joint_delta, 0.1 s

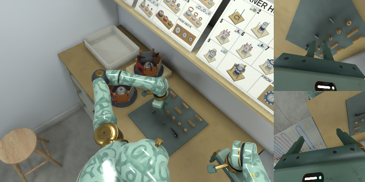R joints 133 28 -94 105 -96 116 -142, 402 -88 323, 0 0 -100, 0 100 0, 110. L joints 113 80 -103 122 124 -96 17, 410 350 139, 10 -13 -99, 80 60 0, 25. Torso joints 304. Base. Camera 21 -150 1169, 25 53 -81, 90 -45 -1

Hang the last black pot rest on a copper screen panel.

R506499501497502505496500 L538413445498501527470500 T496 B500500500
